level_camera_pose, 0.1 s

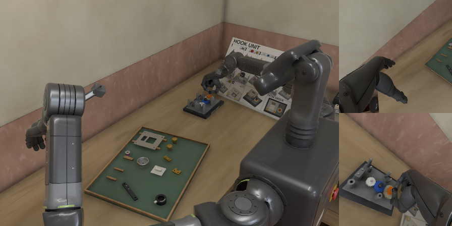R 192 783 1369, 0 100 0, -77 0 64, 3, tips 17 33 106, 18 59 108, 7 44 66, -10 42 58, -21 41 53. L -284 520 617, 0 100 0, 78 0 -63, 96, tips 15 12 123, 21 -106 124, 4 -106 125, -13 -107 122, -28 -104 102. Base. Camera 845, -1 55 84, 100 1 0
R548696592500600500423500564003t500500500i500500500m500500500r500500500l500500500 L429630404500600500578500437096t500500500i500500500m500500500r500500500l500500500 B500500500

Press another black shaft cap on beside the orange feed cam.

R548696592506600496422507563000t500501499i500497498
